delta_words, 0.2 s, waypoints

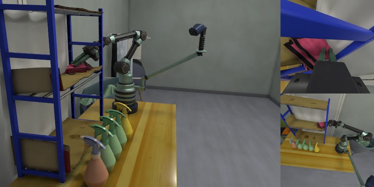R -331 217 1172, -58 48 -66, -81 -33 48, 12. Camera 570, 1 30 96, 100 -4 0

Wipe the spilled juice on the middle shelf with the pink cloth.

R right 3 near 1 tipright 1 open 11
